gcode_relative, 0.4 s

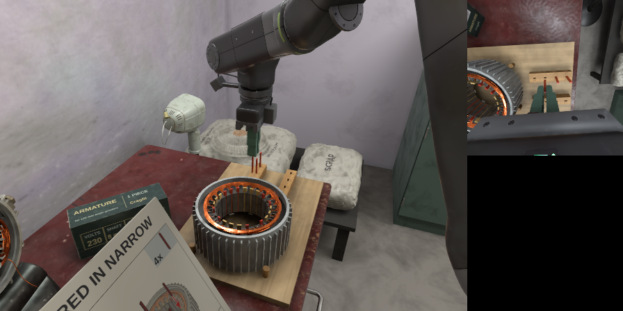R 630 -101 118, 0 0 -100, 55 -83 0, 4. Camera 143 311 495, 69 -50 -52, -59 -81 -1

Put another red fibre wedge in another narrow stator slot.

G91 G1 X-33.3 Y54.9 Z52.0 A-0.5 B-0.2 C18.2 S0.0
